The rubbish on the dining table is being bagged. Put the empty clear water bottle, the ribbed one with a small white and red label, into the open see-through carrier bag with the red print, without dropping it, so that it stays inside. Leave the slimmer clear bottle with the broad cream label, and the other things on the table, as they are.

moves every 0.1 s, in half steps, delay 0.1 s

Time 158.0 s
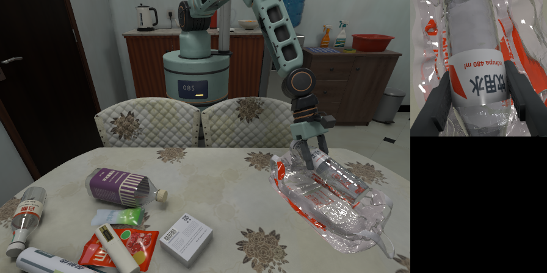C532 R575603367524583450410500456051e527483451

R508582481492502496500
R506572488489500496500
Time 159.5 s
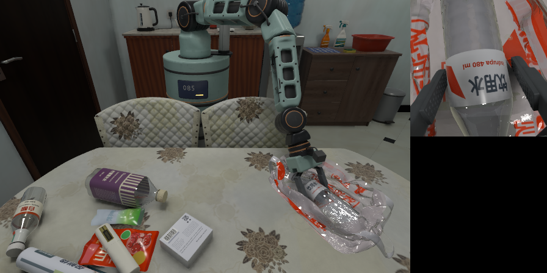C532 R578625362528577442410501457073e549508458

R498438501
R497418505
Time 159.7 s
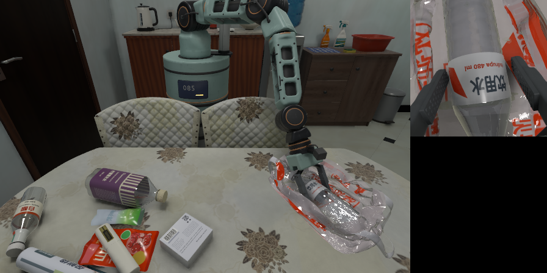C532 R578622362528576442410501457073e549506459

R494398512498500501500
R489388522
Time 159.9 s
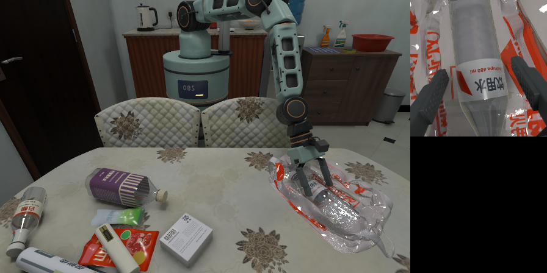C532 R577615362528576442410501457073e548500459

R487388531
R483396537
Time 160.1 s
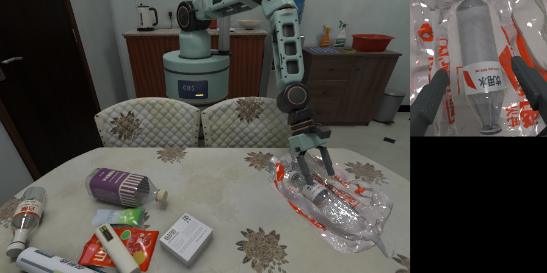C532 R577605364528576441410500457073e548492461

R482414538
R483430537
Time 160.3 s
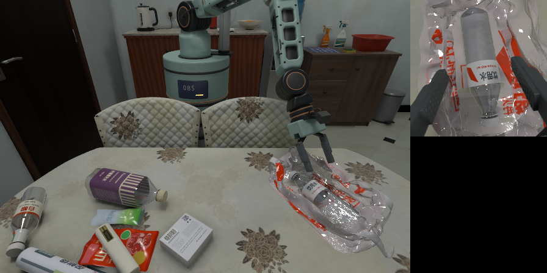C532 R575597367528576441410500457073e548482464

R487450528
R491464520
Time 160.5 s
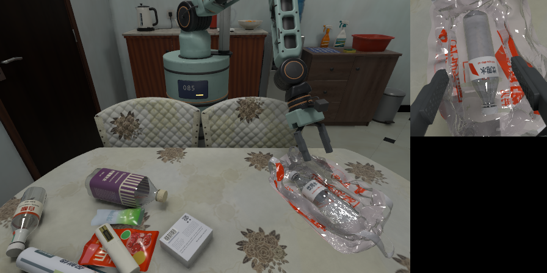C532 R574591370528576441410500457073e547476467

R496480511
R497490505
